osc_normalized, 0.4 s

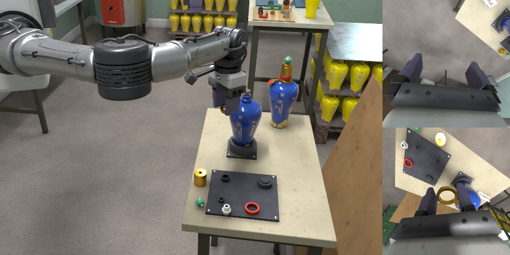R 550 -337 226, 0 -4 -100, -31 95 -4, 44. L 557 89 379, 0 0 -100, 0 -100 0, 94. Camera 258 -1183 724, 19 82 -54, 97 -23 0

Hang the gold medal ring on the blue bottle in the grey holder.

[0.048, 0.039, 0.154, -0.026, 0.025, 0.450, 0.17, 0.000, 0.000, 0.000, 0.000, 0.000, 0.000, -1.00]
